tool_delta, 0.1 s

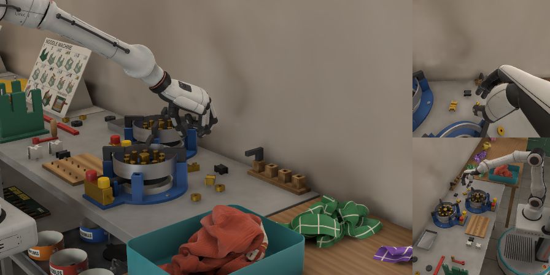R -50 551 1743, 1 94 33, 99 -5 12, 28, tips 21 42 177, 33 91 178, 9 91 178, -14 57 94, -31 55 84. Base. Camera 1513, 0 31 95, 100 1 0

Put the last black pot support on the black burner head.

R499516503495499511499t500501500i500500500r500500500l500500500
